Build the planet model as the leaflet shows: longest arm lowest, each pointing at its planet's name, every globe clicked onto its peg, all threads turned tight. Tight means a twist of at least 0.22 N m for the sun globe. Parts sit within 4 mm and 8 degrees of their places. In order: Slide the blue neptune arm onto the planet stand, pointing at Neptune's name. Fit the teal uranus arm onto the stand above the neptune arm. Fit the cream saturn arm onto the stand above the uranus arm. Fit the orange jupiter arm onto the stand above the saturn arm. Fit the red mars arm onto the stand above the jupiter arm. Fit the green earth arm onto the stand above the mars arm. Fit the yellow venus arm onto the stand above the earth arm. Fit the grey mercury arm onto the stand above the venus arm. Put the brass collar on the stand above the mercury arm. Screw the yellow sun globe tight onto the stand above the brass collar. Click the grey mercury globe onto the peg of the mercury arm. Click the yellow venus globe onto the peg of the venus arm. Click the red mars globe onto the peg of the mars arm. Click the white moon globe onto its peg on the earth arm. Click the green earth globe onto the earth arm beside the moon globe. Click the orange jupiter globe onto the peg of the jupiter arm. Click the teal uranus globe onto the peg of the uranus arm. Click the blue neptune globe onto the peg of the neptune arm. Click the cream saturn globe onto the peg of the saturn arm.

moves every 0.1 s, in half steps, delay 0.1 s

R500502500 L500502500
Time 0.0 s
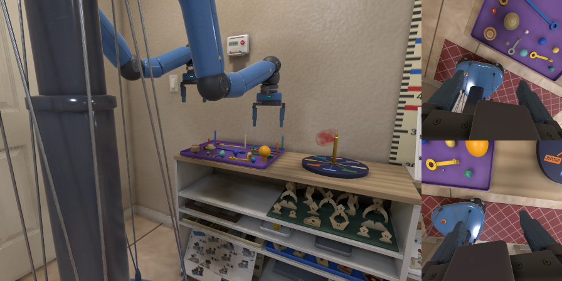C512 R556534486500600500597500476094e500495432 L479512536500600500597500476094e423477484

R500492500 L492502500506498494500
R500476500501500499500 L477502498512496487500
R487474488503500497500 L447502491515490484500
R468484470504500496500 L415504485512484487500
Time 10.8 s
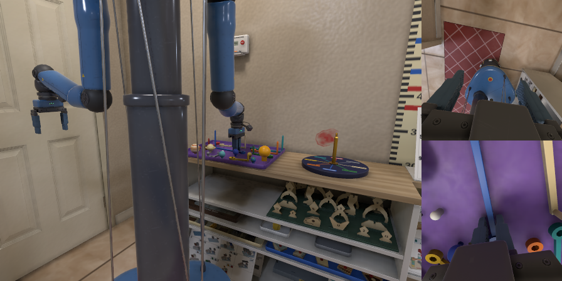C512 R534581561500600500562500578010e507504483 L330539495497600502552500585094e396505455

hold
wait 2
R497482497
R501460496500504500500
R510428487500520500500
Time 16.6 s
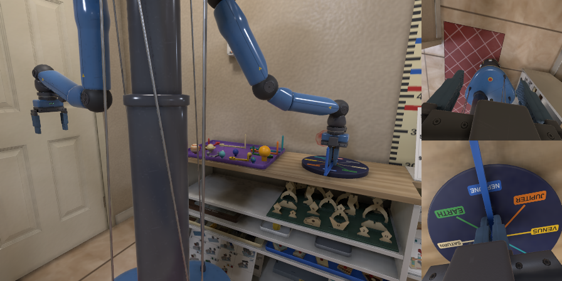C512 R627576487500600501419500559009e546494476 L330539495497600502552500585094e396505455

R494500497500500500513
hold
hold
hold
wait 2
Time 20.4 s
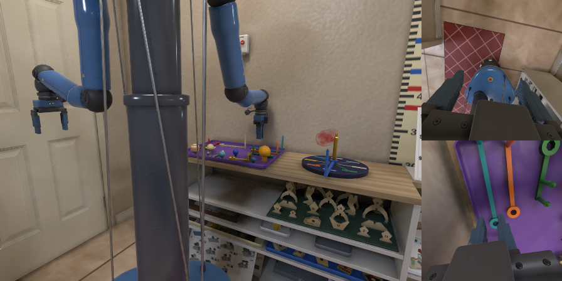C512 R568565573500600500448500415022e522498502 L330539495497600502552500585094e396505455

R496526496e522514526 L499530499e507528496
R497520497e522506526 L497522500e507522496
hold
L497504497
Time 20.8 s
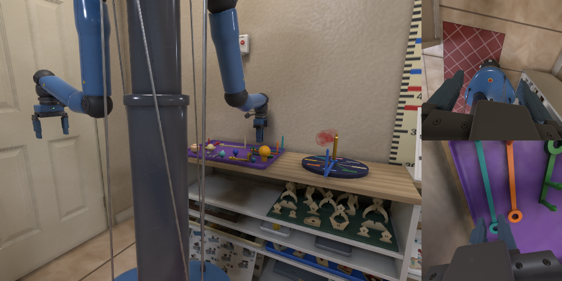C512 R568570573500600500448500415022e522503502 L330544496497600502552500585094e396511455

hold
hold
hold
R496516496
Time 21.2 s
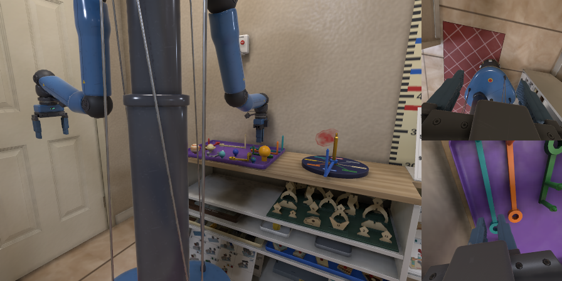C512 R568569573500600500447500415022e522503502 L331544495497600502552500585094e396510455

R494534494
R494542494
R496544496
R496532496
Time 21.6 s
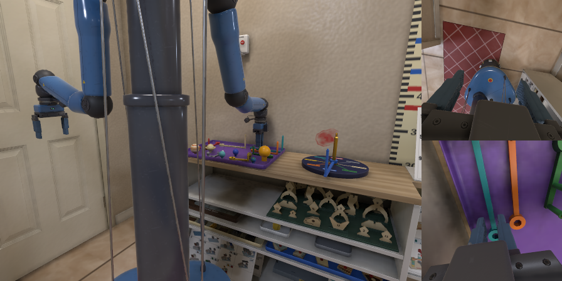C512 R567578572500600500447500415022e522503503 L331544495497600502552500585094e396510455

R497516497
hold
hold
hold
hold
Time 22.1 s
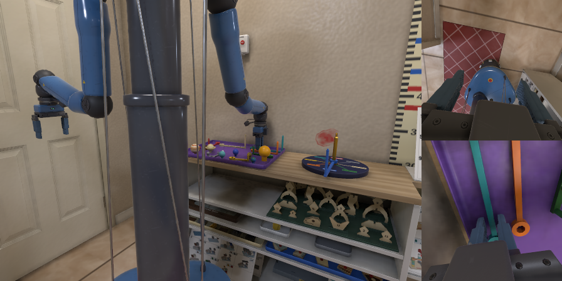C512 R567581572500600500447500415022e523502503 L331544495497600502552500585094e396510455

hold
R499500496
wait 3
R497498497500498500478
hold
